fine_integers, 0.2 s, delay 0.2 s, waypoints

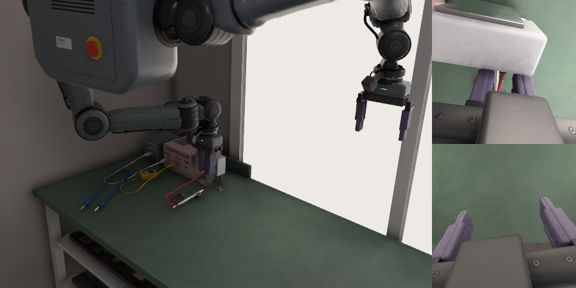R 359 -536 366, 0 0 -100, 0 -100 0, 94. L 414 19 88, 0 0 -100, -18 -98 0, 28. Base. Camera -786 -846 784, 76 53 -38, 57 -82 1
35882,-53592,36563,31414,0,4,9400,41446,1869,8753,31266,-2766,-34,2824,0,0,0

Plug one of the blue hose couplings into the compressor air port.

35870,-53575,36558,31414,0,2,9400,39140,3411,11527,30850,-5275,-34,2824,0,-5,-2
